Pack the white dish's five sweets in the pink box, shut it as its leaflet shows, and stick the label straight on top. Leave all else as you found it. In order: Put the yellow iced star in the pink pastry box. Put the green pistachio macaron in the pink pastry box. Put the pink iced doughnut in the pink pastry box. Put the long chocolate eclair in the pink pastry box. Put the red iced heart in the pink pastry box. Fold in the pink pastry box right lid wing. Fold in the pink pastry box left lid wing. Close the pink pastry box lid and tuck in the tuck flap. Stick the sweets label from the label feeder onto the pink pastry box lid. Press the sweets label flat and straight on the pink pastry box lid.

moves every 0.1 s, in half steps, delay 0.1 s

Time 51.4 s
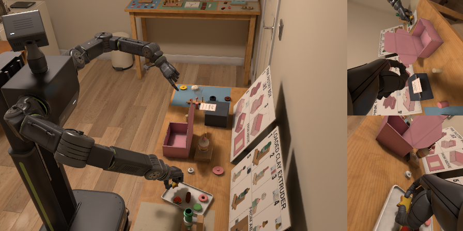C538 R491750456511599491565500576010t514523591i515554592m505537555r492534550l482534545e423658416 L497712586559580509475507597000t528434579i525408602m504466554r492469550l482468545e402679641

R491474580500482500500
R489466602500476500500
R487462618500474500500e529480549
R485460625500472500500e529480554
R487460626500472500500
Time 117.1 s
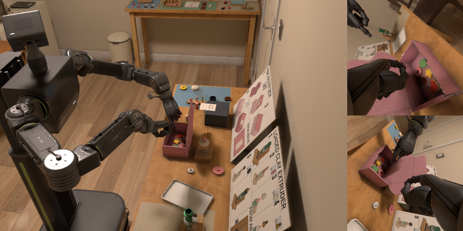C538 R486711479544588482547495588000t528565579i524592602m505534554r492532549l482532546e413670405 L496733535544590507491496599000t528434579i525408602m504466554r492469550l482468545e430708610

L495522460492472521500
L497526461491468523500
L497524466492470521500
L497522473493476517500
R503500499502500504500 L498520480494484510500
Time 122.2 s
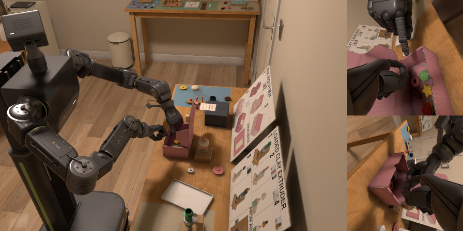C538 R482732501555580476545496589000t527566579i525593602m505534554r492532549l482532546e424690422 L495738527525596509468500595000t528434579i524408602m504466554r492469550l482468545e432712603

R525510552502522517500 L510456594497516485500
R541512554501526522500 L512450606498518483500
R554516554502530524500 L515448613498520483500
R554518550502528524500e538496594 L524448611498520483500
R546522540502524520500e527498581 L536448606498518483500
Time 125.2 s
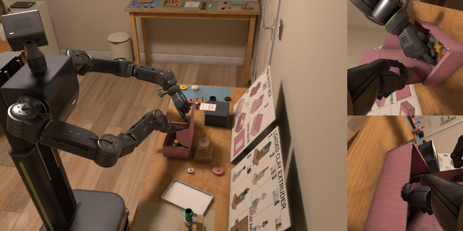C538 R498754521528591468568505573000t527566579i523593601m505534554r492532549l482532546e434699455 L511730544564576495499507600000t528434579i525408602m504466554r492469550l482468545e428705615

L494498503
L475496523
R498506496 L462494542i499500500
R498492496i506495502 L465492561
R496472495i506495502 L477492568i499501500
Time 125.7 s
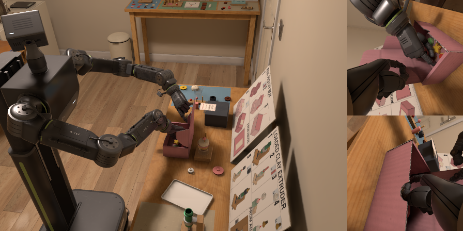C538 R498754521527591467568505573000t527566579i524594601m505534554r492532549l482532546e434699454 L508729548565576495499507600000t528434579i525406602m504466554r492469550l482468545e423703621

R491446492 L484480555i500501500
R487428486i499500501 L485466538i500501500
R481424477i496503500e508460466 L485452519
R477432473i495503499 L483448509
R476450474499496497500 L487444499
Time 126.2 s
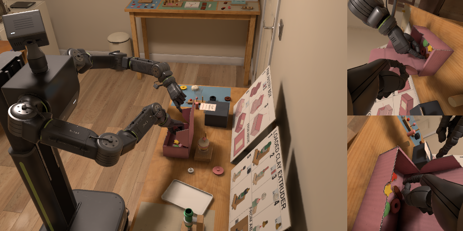C538 R496743519527590466568507573000t527566579i527591603m505534554r492532549l482532546e435692449 L504723558565576495499507600000t528434579i524408602m504466554r492469550l482468545e419698627

R473464475498490492500 L488442493
R461474468497482485500 L488438484
R447478456499474478500 L489438475
R443482446498470476500 L492436465
R449486445499472478500 L496438459
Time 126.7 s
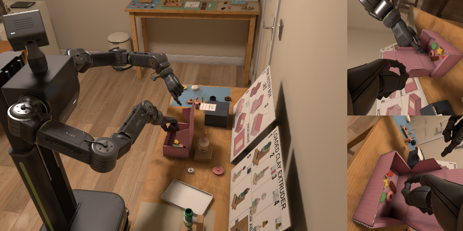C538 R489735512539587469560502580000t527566579i524592602m505534554r492532549l482532546e431691434 L502711555564576495499507600000t528434579i524408602m504466554r492469550l482468545e422694627

R464492451498478483500 L499442453
R478498455497486489500 L502448453
R494502446495492493500 L504456456
R505506431495496497500 L507464460
R514508427494500499500e473482454 L506470466
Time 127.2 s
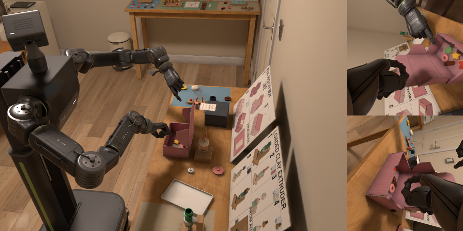C538 R484734501552581473548498587000t527566579i524592602m505534554r492532549l482532546e424690421 L503699546564577495499507600000t528434579i524408602m504466554r492469550l482468545e430693620

R518508434496500500500 L504478472
R513504457 L501486482
R505502480498500499500
hold
hold
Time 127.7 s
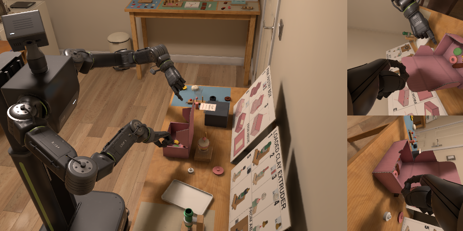C538 R487735490553580471548500588000t527566579i524592602m505534554r492532549l482532546e420688416 L504696542564576496499507600000t528434579i524408602m504466554r492469550l482468545e433693617

hold
R498502499 L521498484
R501506498 L544496468
R501510498 L561494454
R501512498 L565494452
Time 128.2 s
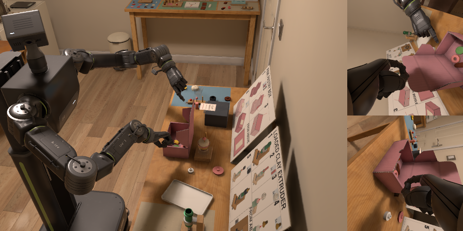C538 R487736490553580471548500588000t527566579i524592602m505534554r492532549l482532546e420688416 L509696539564577495499507600000t528434579i524408602m504466554r492469550l482468545e438693611

R499518497 L564506461501498498500
R497522498 L558520476
R497520498 L529534489
L495540501
R500508500 L461532507
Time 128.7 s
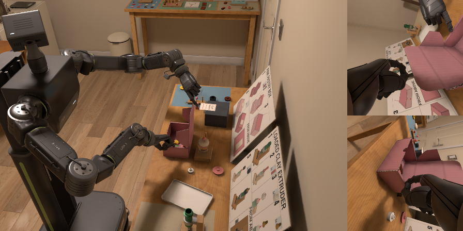C538 R487739490553580472548499588000t527566579i523593601m505534554r492532549l482532546e420691416 L520699532564577496498507600000t528434579i524408602m504466554r492469550l482468545e442694603

L442520513
Ri503498501 L430510513
Ri503498501 L426510515
L425516514
Ri504498501 L426522515
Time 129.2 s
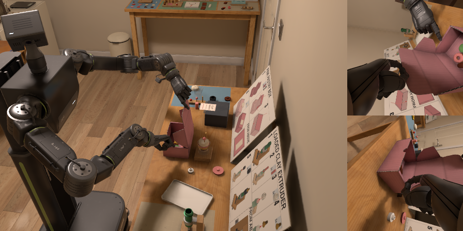C538 R487740490554580472548498588000t527566579i522593602m505534554r492532549l482532546e420691416 L507703535565576496498507600000t527434579i524408602m504466554r492469550l482468545e434697613

L434530515
Ri505498501 L445538512
L461548507
Ri505499500 L475556504i502501500
Ri505499500 L495556501
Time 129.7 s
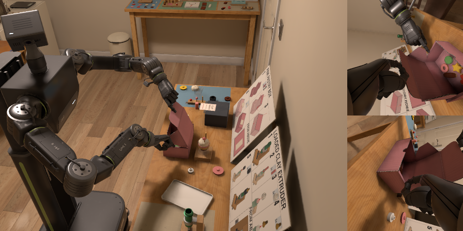C538 R487739490554580472548498588000t527566579i523593602m505534554r492532549l482532546e420691416 L495710537565576496498507600000t528434579i522407601m504466554r492469550l482468545e426700620

Ri506499500 L511550497i503502501
L531538495i503502501
L543528493
Ri506498500 L550520490i501502501
R498508499 L550516490
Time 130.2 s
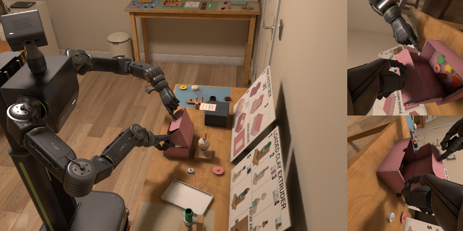C538 R487739490554580472548498588000t527566579i523593602m505534554r492532549l482532546e420691416 L499719537564576495498507600000t528434579i525407602m504466554r492469550l482468545e427703617

L546514492
L536512493
Ri506497500 L524510495
L510504499i499502500
L491490504i499501500
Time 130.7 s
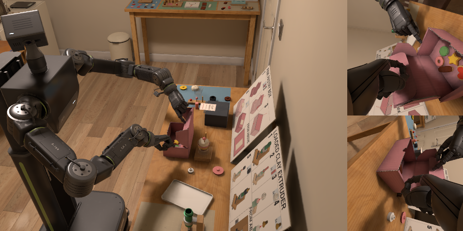C538 R487739490554580472548498588000t527566579i524593601m505534554r492532549l482532546e419691416 L507722535564576496498507600000t528434579i525408602m504466554r492469550l482468545e431704612

Ri506496501 L475478507i499502500
R497502501i506497501 L463468511
R497496501 L461464512i499501501
R499482502i506496501 L470474508
R495464501495500504500i505496501 Li499501501
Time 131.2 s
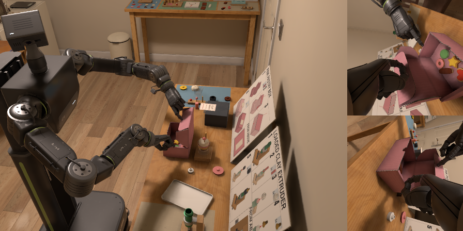C538 R487739490553580472549498587000t527566579i527593601m505534554r492532549l482532546e420690416 L502717537565576496498507600000t528434579i524408602m504466554r492469550l482468545e428702617

R479438492499498509500i503496501 Li499501500
R465416484503498515500i497501500
R472396477506498522500i495502500e494420471
R494386478507498527500i495503500 Li500499500
R534388494507498527500i497502500 Li501499500
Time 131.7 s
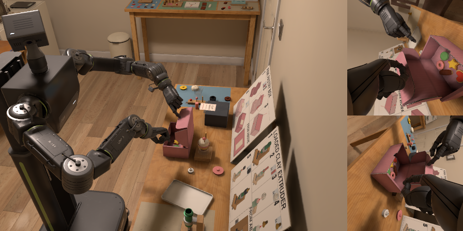C538 R483724488546585473547502588000t527566579i527591602m505534554r492532549l482532546e419677412 L501716537565576496498507600000t528434579i523409602m504466554r492469550l482468545e428702617

R569400517507496525500
R595426544i499500500
R607456562503498506500
R604488572
R594512573
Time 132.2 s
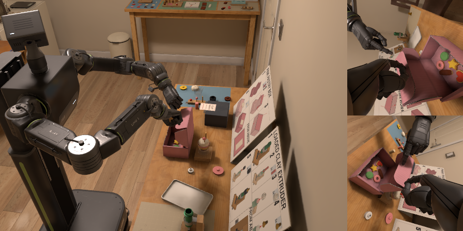C538 R500708494534591477545506589000t527566579i524592602m505534554r492532549l482532546e431669427 L501716537565576496498507600000t528434579i524408602m504466554r492469550l482468545e428702617

R566530561
R540538546
R517530526 Li500500499
hold
R499506502
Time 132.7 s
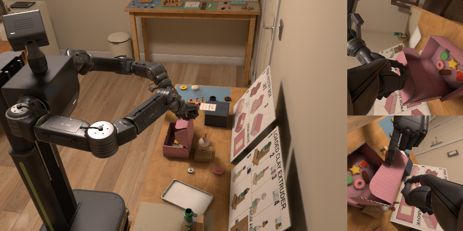C538 R512713505534591477545505589000t527566579i524592602m505534554r492532549l482532546e437672440 L501716537565576496498507600000t528434579i524408602m504466554r492469550l482468545e428702617

R497502498 Li500501500
R497500498500500500500 L498498499
R497500498
Li500501501
R487502502e499496497 L497502498
R469508505502502501500e495498488 L496508500e499500502
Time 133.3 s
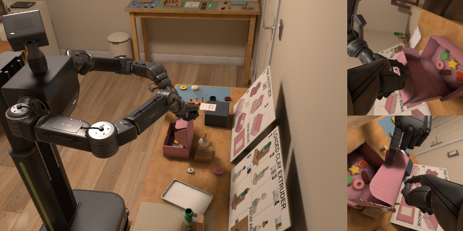C538 R511714506534591477545505589000t527566579i524592602m505534554r492532549l482532546e436672440 L501716537565576496498507600000t528434579i524408602m504466554r492469550l482468545e428702617

R454512508e493500480 L488516500e494500506
R448512509 L477522503i501500500
R447512508 L466528503i501500500
R446516510 L459532506i500499500
R448520509 L457536507
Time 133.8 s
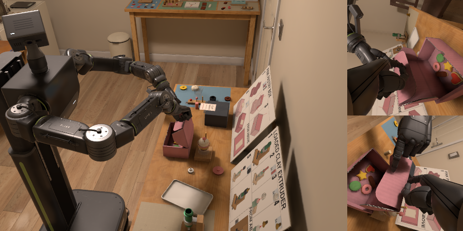C538 R502716508534591478546504589000t527566579i524592602m505534554r492532549l482532546e435673435 L497720538565576496498507600000t528434579i525408602m504466554r492469550l482468545e424702620

R451522509 L459536506
R462520506 L467530504
L480518502
hold
Ri501499500
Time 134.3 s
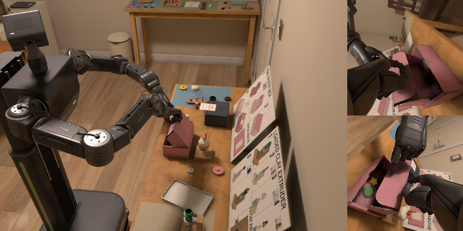C538 R494720509534591478546505589000t527566579i524593602m505534554r492532549l482532546e434675433 L490727539565576496498507600000t528434579i524407602m504466554r492469550l482468545e420703623

hold
Li500501501
R496500500i501499500 L497500498
R487508502 L490510501i500501500
R477516503 L483522502
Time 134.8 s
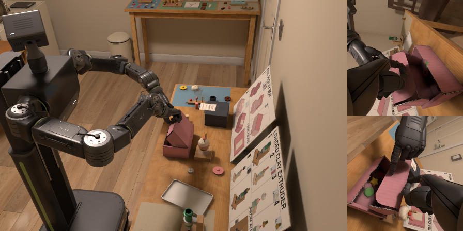C538 R494720509534591478546505589000t527566579i524592602m505534554r492532549l482532546e434675433 L490727539565576496498507600000t528434579i524407602m504466554r492469550l482468545e420704623

R475518504 L485530503
R477518503i501499501 L491532499i499501500
R480516502 L500530500
R486514501 L505526499
R488514500 L508520498
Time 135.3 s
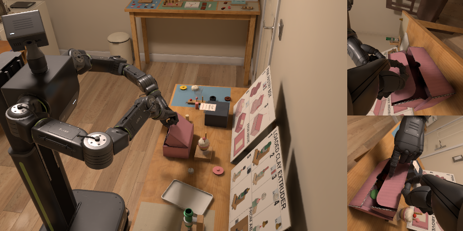C538 R490724510534591478546505589000t527566579i524592602m505534554r492532549l482532546e433677432 L488733539565576496498507600000t528434579i524407602m504466554r492469550l482468545e417706624

R488512500 L506516497
R487516502i501500500 L501516498
R486520501 L494518499
R483524502 L486520501
R484526500 L482516503
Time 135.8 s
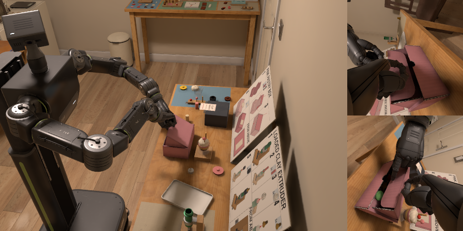C538 R488728511534591478546505589000t527566579i524592602m505534554r492532549l482532546e432680431 L489738539564576496498507600000t528434579i524409602m504466554r492469550l482468545e417707623

R486528501 L472502512
R487530502e500512504 L465482524
R488532500 L463460543
R490532501i501500500 L467444562i500499500
R493532500 L479428576
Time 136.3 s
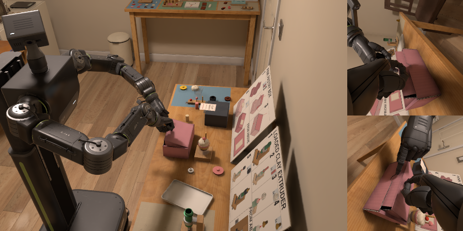C538 R485734511534591478546505589000t527566579i525592602m505534554r492532549l482532546e432683431 L483735545565576496498507600000t528434579i524408602m504466554r492469550l482468545e411700631

R496530500 L490416582
R497526498i501500499 L502420580
R497522498 L508430570
R498514499 L508456546
Ri500498500 L505476524
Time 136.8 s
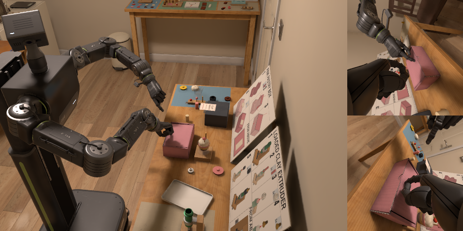C538 R485740511534592478546504589000t527566579i524593601m505534554r492532549l482532546e431686432 L482720561565576496498507600000t528434579i524407602m504466554r492469550l482468545e404681640

hold
Ri502498501
Ri502498501
L498500499
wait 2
Ri503498501 L498502499
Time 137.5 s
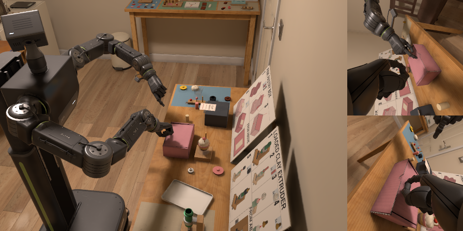C538 R485740511534592479546503589000t527566579i523592601m505534554r492532549l482532546e431687432 L482718563565576496498507600000t528434579i524407602m504466554r492469550l482468545e403681640

hold
hold
Ri503498502
hold
Ri503499501
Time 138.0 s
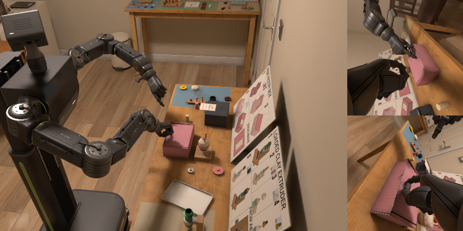C538 R485740511534592479546503589000t527566579i524592602m505534554r492532549l482532546e431687432 L482718563565576496498507600000t528434579i524407602m504466554r492469550l482468545e403681640

Ri503500500
Lt500502502
Ri504500500 Lt499513513i499501501m500501510
Lt494540526i498502502m500492534r500499501l500500501
Lt489562524i496504502m500466548r500499502
Lt488561512m501446539r500498505l500499503
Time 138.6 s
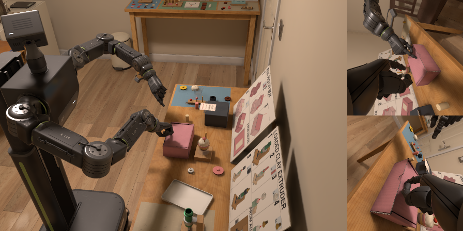C538 R485740511534592479546503589000t527566579i524592603m505534554r492532549l482532546e431687431 L482718563565576496498507600020t523467604i522409604m504460586r492468550l482468546e403681640

Ri504501499 Lt490542500i498502501m501452519r500498505l501499503
Lt494522496m501472503l501499503
Ri504500499 Lm500489499
Ri504500499 Lm500496500
hold
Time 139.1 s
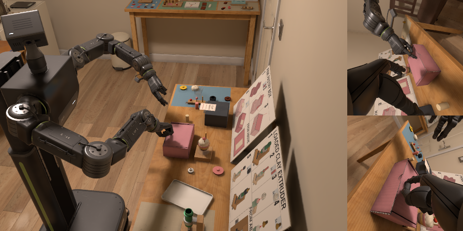C538 R485740511534592479546503589000t527566579i524593602m505534554r492532549l482532546e431687432 L482718563565576496498507600081t513510603i520411604m505411605r492466555l482467550e403681640

R498504499i503499500 L500498500497498501500t500494501i500505501m500507500
R498498499497500501500 L500498500489494503500t500488501i500511501m500512500
R498492499498500499500 L499498502483490502500t500488501i500513501m500511500
R498488499i503498501 L499500502480490502500t500487500i500511500m500512500
R497480498502498497500 L502498504480490502500t500488500i500511500m500512500
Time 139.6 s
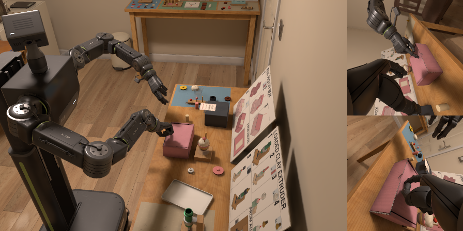C538 R485739511534591479546503589000t527566579i527592602m505534554r492532549l482532546e431686431 L483718563564577493494515599061t513498605i520425606m505423605r492466555l482467550e402679641

R498470496505498496500i498500500 L509498508480490502500t500487500i500510500m500512500
R498464492507498495500i497501500 L520498514477486503500t500494500i500511500m500511500
R500464488507498495500 L530500520470484504500t500496500i500505500m500505500
R503470479508498493500 L537504524465480505500t500497500i500505500m500504500
R508476466508498493500 L542508524460478505500t500497500
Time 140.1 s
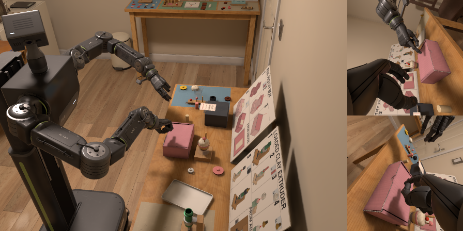C538 R485733510538591484545497589000t527566579i524592602m505534554r492532549l482532546e429684427 L488719566563576484483534593037t513486605i520437606m505437605r492466555l482467550e401679641

R511480449511498493500 L543514522460476505500t500501500i500502500m500501500
R517478431513496489500e464486442 L542520520460476505500t500493499i500504499m500504499r500500499
R519478419516496488500 L541528517460474505500t500498500i500500499m500501500r499500500
R521476415516496488500 L540532514460474505500i500499500
R519480423515498490500 L540534514460474505500
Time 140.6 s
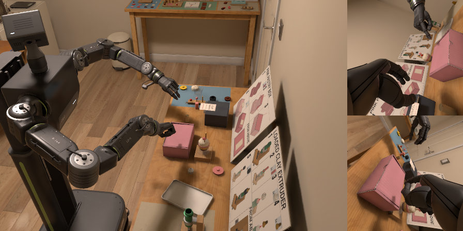C538 R489728496545589494542485590000t527566579i524592602m505534554r492532549l482532546e421682415 L497723570563572472466558574030t513482604i520440605m505440605r491466555l482467550e401692638

R516482437512498491500 L540534514460476505500m500499500
R511488458 L540536514459476504500
L539536513459476504500
R501498491501500498500 L540536511460476505500
L541536510460476505500
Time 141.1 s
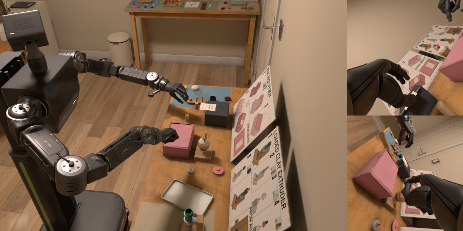C538 R492726488549587499540479589000t527566579i524592602m505534554r492532549l482532546e416680409 L507731573566565463452575546031t513483605i520439605m505439605r491466555l482467550e398715626

L539534509460476505500
L536530509463476504500
L531524506467480504500
L523518504476486502500
L513512501486490501500
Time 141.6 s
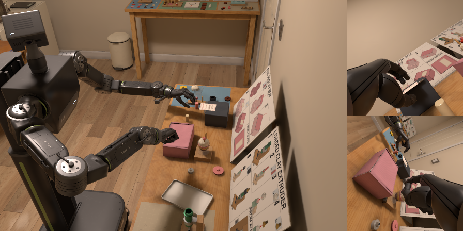C538 R492726487549587499540478589000t527566579i524592602m505534554r492532549l482532546e416681409 L515737575570557457445581517032t513483605i520439605m505439605r491466555l482467550e399729611

hold
L500500500497498501500
hold
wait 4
L500494500
hold
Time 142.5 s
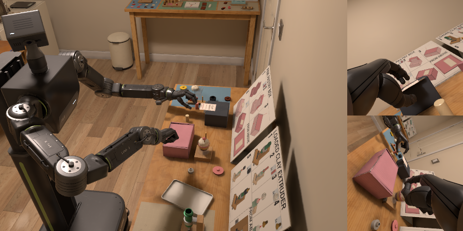C538 R492726487549587499540478589000t527566579i524592602m505534554r492532549l482532546e416681409 L516738575571556457444582513032t513483605i520439605m505439605r491466555l482467550e399730610

hold
hold
L514502496501500498500
L531506495e534502478
L542506492e546500473
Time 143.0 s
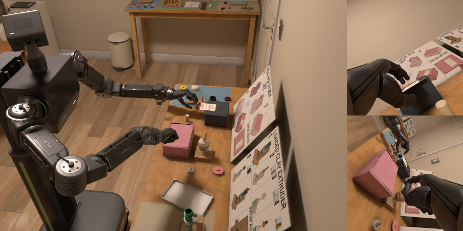C538 R492726488549587499540478589000t527566579i524592602m505534554r492532549l482532546e416681409 L518738575571555457444582513032t513483605i520439605m505439605r491466555l482467550e402730608

L544504488e547496474
L543500490e546494476
L538498490e542494476
L525496493e531494483
Le517496491
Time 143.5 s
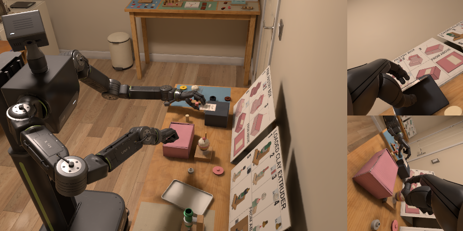C538 R492726487549587499540478589000t527566579i524592602m505534554r492532549l482532546e416681409 L527739573571555457444582514032t513483605i520439605m505439605r491466555l482467550e410729603

L501498498
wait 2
Lt500495500i500506500m500505500
hold
Lt500495500i500506500m500505500
Lt500495500i500506500m500505500
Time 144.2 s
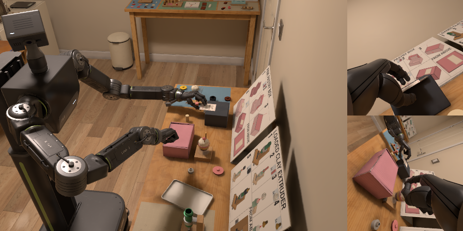C538 R492726487549587499540478589000t527566579i524592602m505534554r492532549l482532546e416680409 L528739573571555457444582514023t513479605i520444606m505443605r491466555l482467550e411729603

Lt500496500i500506500m500505500
Lt500496500i500506500m500505500
Lt500495500i500506500m500505500
Lt500495500i500506500m500505500
Lt500495500i500506500m500505500
